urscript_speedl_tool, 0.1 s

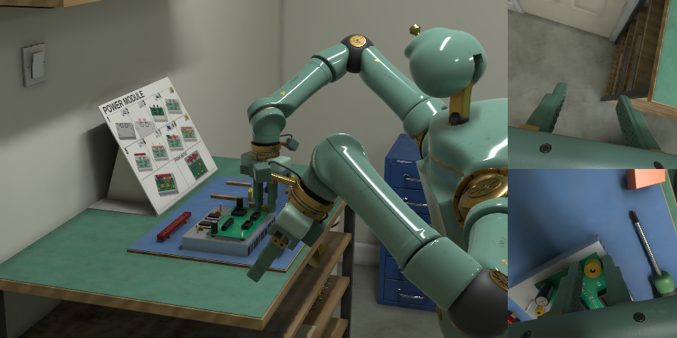R 31 640 1855, 0 100 1, 82 0 -57, 25. L 16 518 1222, -53 84 13, 25 0 97, 60. Camera 702, 0 29 96, 100 -1 0

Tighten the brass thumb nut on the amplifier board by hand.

speedl(in_tool([0.000, 0.001, 0.000, 0.04, -0.02, -1.95]), a=5) # right
rq_move(198) # right
speedl(in_tool([0.000, 0.000, 0.000, 0.00, 0.00, 0.00]), a=5) # left
rq_move(117) # left
